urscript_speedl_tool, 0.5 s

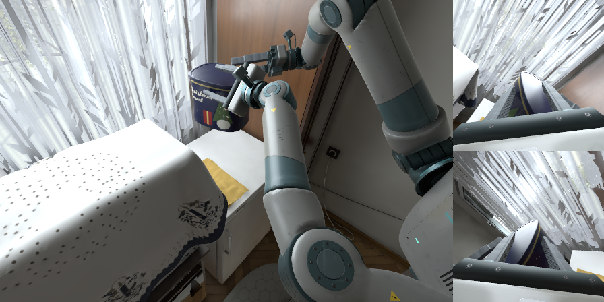R 37 305 770, -99 15 -5, 8 74 67, 73. L -31 302 656, -60 18 78, 44 -74 51, 73. Camera 1731, 2 67 74, 100 -2 0

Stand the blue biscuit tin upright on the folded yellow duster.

speedl(in_tool([-0.147, 0.172, 0.032, 0.00, 0.00, 0.00]), a=5) # right
rq_move(112) # right
speedl(in_tool([-0.145, -0.173, 0.039, -0.01, 0.00, -0.02]), a=5) # left
rq_move(113) # left
